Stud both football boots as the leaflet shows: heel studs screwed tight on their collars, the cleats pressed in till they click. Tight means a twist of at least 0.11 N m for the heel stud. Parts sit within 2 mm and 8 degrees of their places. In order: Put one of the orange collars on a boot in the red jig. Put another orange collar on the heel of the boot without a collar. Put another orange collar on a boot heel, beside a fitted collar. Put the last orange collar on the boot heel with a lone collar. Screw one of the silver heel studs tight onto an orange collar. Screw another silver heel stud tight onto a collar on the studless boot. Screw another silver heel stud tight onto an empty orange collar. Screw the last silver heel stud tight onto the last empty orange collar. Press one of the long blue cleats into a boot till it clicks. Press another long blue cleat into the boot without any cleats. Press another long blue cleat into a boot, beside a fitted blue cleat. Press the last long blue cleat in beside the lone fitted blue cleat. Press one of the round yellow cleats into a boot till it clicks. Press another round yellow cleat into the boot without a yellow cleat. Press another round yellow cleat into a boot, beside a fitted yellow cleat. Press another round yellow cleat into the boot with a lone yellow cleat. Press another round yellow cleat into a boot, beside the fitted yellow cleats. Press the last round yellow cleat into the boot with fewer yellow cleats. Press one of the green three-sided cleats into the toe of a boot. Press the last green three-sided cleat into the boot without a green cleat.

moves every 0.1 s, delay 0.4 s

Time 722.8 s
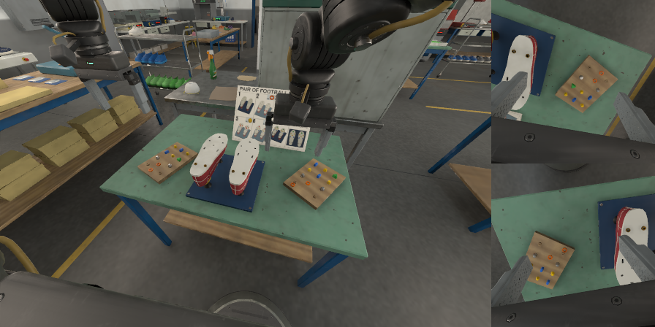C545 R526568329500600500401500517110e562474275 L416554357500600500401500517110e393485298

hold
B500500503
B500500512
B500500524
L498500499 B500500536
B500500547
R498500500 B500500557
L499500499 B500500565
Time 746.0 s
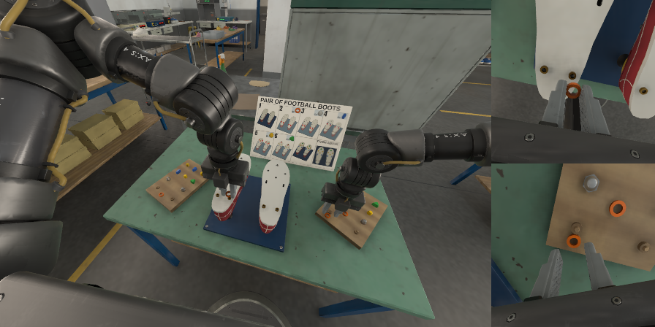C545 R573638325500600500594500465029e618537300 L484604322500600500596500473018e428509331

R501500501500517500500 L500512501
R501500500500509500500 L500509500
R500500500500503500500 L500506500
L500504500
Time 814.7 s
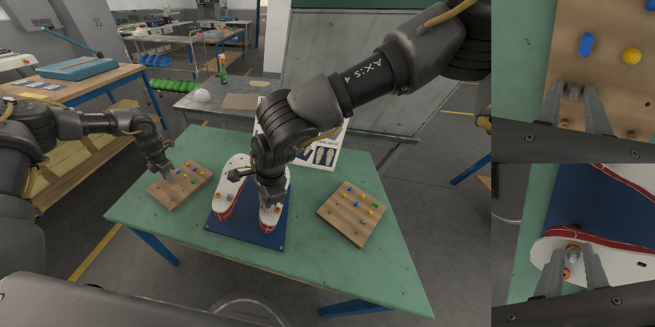C545 R511610317500600500450500587024e559501304 L410645370500600500581500442025e380547326

hold
hold
hold
hold
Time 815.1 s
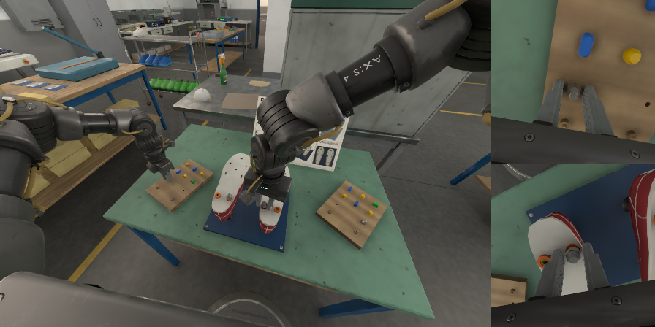C545 R511610316500600501406500535023e557499302 L410645370500600500581500442025e380547326

R500500500500513500500
R500500500500536500500
R500500500500556500500
R500500500500564500500e506507505
R500500500500566500500
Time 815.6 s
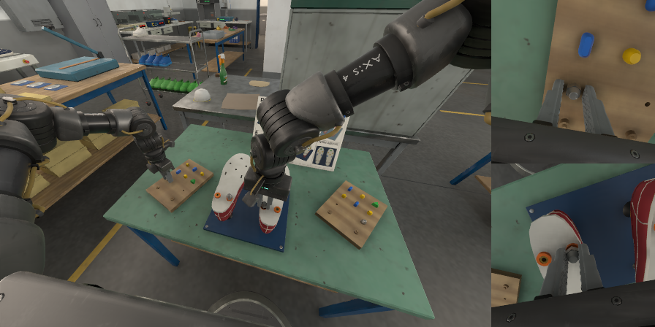C545 R511610317500600500406500535015e557499302 L410645370500600500581500442025e380547326

R500500500500565500500
R501500500500566500500e507508506
R501500500500566500500
R501500499500566500500
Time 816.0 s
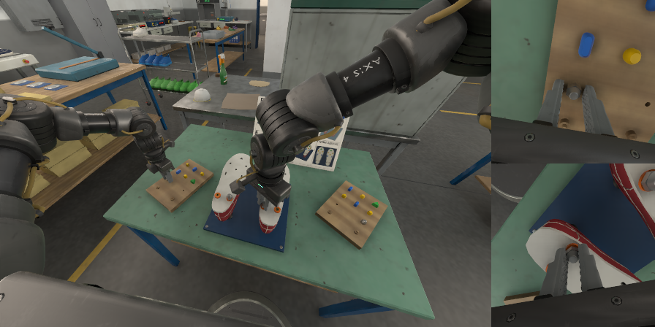C545 R511610317500600500452500588015e559502304 L410645370500600500581500442025e380547326

R501500499500565500500e506507504
R500500499500566500500
R500500499500566500500
R500500499500566500500e505508505
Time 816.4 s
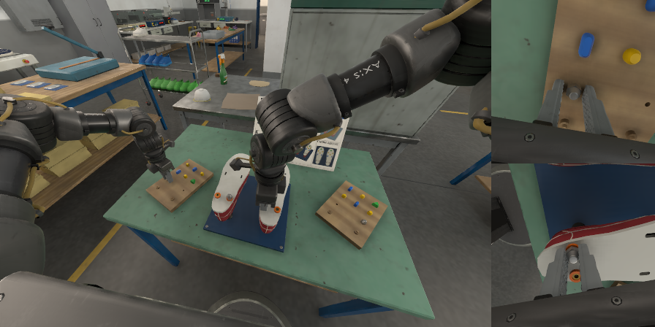C545 R511610317500600500536500593015e562505307 L410645370500600500581499442025e380547326

R500500499500566500500
R500500499500566500500
R500500499500565500500e504508504
R500500499500566500500
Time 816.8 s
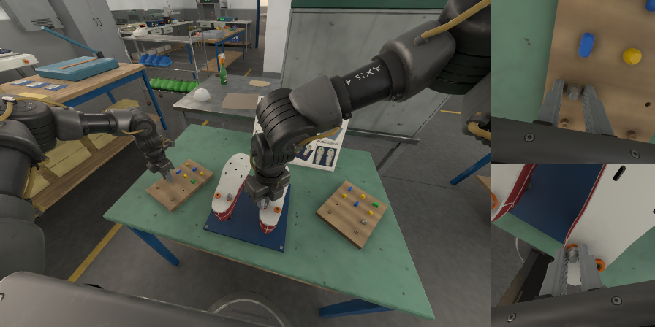C545 R511610317500600500595500532015e564508308 L410645370500600500581500442025e380547325

R500500499500565500500
R499500499500565500500e503508504
R499500499500565500500
R499500499500566500500
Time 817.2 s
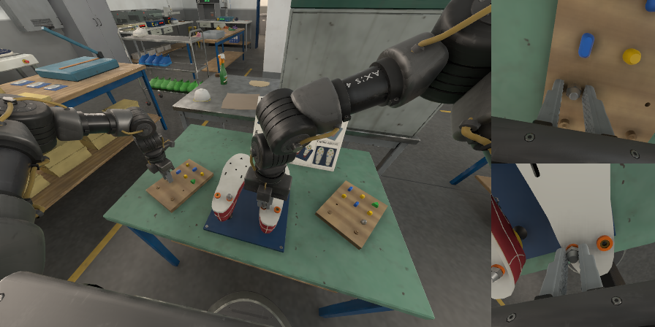C545 R511610317500600500585500448015e565511310 L410645370500600500581500442025e380547325

R499500499500565500500e503508504
R499500499500566500500
R499500500500566500500
R499500500500553500510e502505502
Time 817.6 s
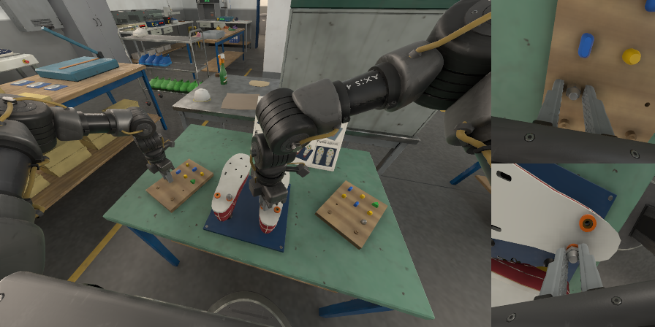C545 R511610317500600500515500401015e567515312 L410645370500600500581500442025e380547326

R499500500500530500509
hold
hold
R501500500500487500500
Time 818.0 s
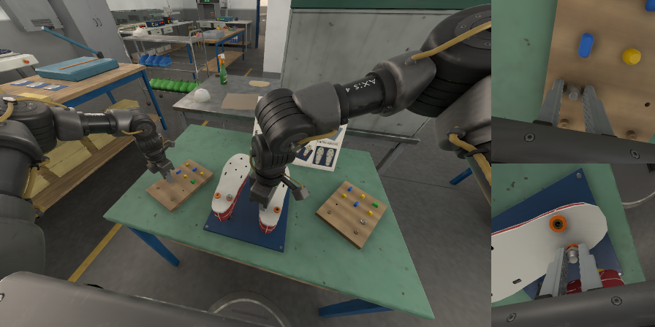C545 R511610317500600500435500424015e567518313 L410645370500600500581500442025e380547326

R501500500500464501500
R501500500500444500500
R500499500500436500500
R499499499500435500500e496490496
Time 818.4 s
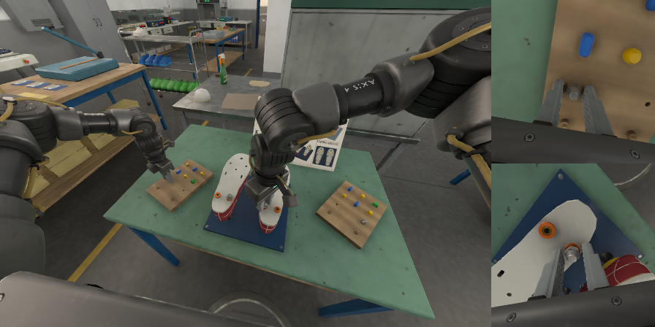C545 R511610317500600500424500435024e567518313 L410645370500600500581499442025e380547326

R500500500500434500500
R501500500500434500500
R500500500500434500500e496490495
R500500500500435500500
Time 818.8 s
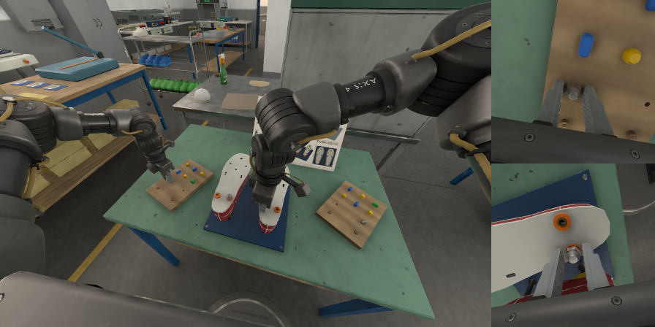C545 R511610317500600500484500401024e567516312 L410645370500600500581500442025e380547326

R500500499500434500500
R500499499500434500500e497491496
R500500500500434500500
R501500500500435500500e496490495
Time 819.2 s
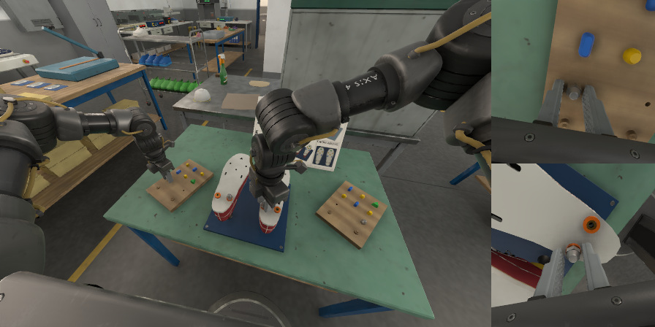C545 R511610317500600500566500425024e565512310 L410645370500600500581500442025e380547326

R500500500500435501500
R500500500500435501500
R500500500500434500500e495490494
R500499500500435500500
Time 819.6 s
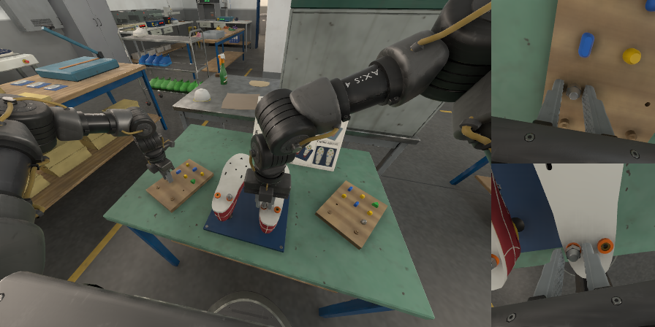C545 R511610317501600500600499503024e564509309 L410645370500600500581500442025e380547326

R500499500500434500500
R500500499500435500500
R501500499500435500500e494491495
R501500500500435500500
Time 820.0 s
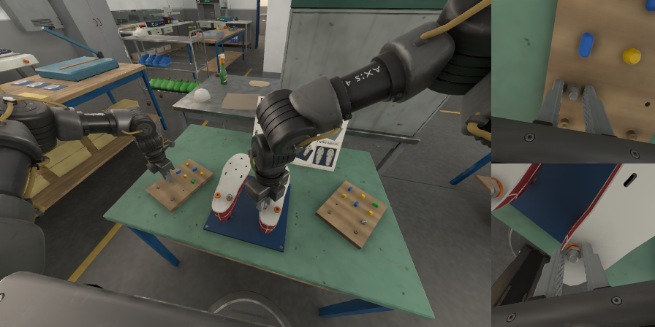C545 R511610317500600500562500578024e562505307 L410645370500600500581500442025e380547326

R500499500500434500500
R499500500500434500500e493492494
R500500500500434500500
R500500500500447500500
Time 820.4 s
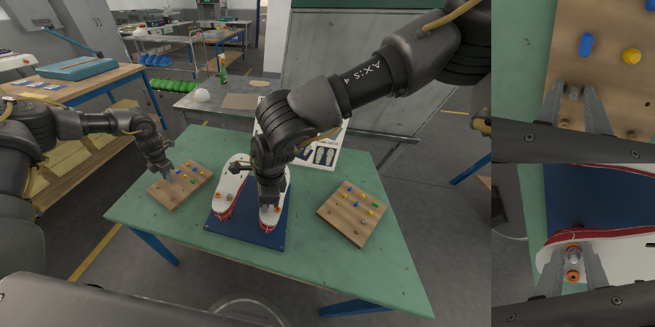C545 R511610316500600500481500598024e560502305 L410645370500600500581500442025e380547326

R500500500500471500500
hold
hold
hold
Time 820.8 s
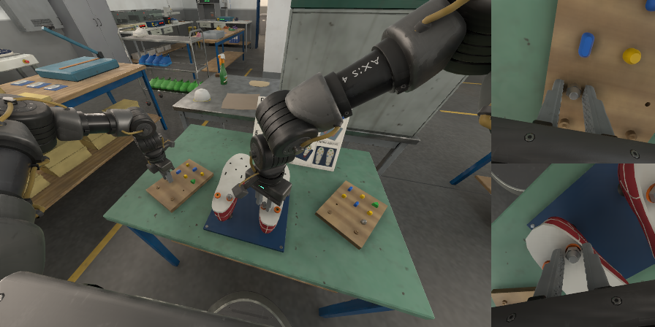C545 R511610317500600500412500548024e557500303 L410645370500600500581500442025e380547326

hold
R501500500500500500476
hold
hold
hold
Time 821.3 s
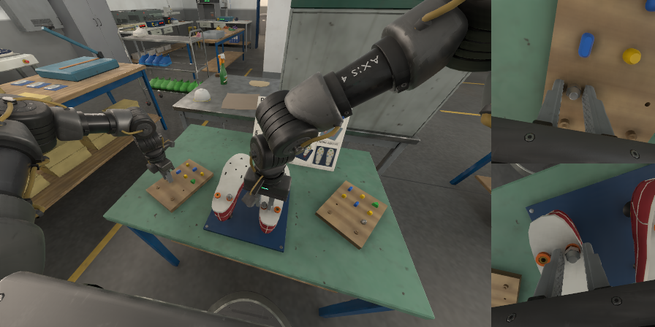C545 R511610317500600500406500534024e557499303 L410645370500600500581500442025e380547326

R500500499500502500500
R500500499500520500500e501500500
R500500499500543501500
R500500499500559500500
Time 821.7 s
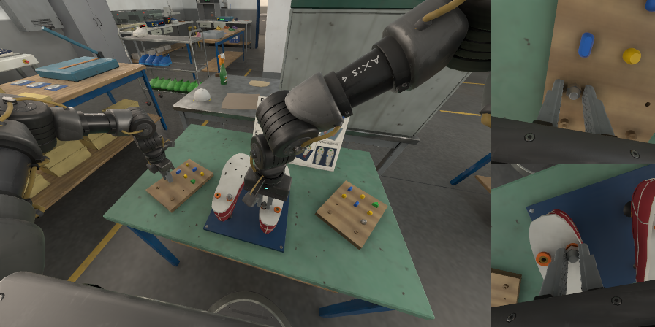C545 R511610317500600500406500534015e557499303 L410645370500600500581500442025e380547326

R500500500500565500500e507507506
R500500500500566500500
R500500499500566500500
R500500499500565500500e507507505
